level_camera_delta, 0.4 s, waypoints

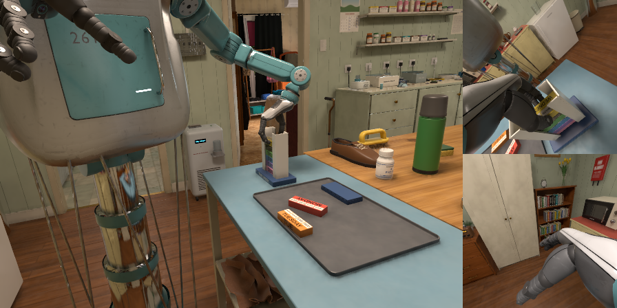R -140 -15 292, 65 71 -26, -38 0 -93, 96, tips 15 -12 123, 21 106 124, 4 106 125. L 129 271 996, 3 100 0, 95 -3 31, 31, tips 15 -24 124, 21 -70 125, 4 -70 125. Base. Camera 416, -2 30 95, 100 7 0

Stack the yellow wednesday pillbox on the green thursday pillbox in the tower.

R500500500 L500519500500500500499t500501500i500499500m500499500 B500500500
